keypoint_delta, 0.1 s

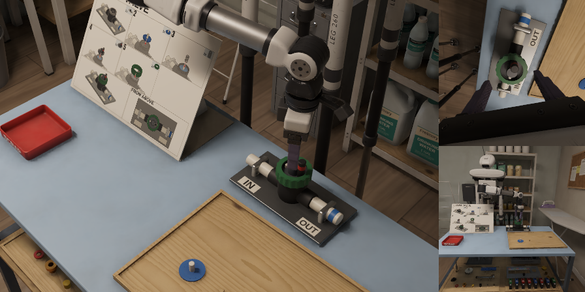R 152 868 906, -1 100 -1, -28 -1 -96, 81. Base. Camera 1018, -1 69 73, 100 1 0

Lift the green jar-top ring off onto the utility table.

R500499499502500510497501492
